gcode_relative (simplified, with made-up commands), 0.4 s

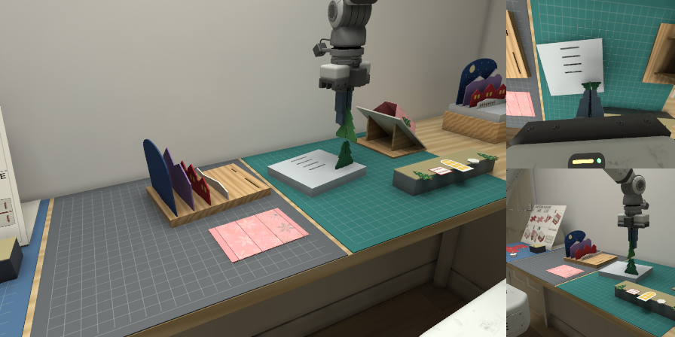R 611 -139 137, 0 1 -100, 10 -99 -1, 2. Camera 39 400 357, 81 -43 -40, -49 -87 -5

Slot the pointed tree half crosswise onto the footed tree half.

G91 G1 X-0.4 Y-0.1 Z-10.0 A0.0 B0.0 C0.0 S0.3
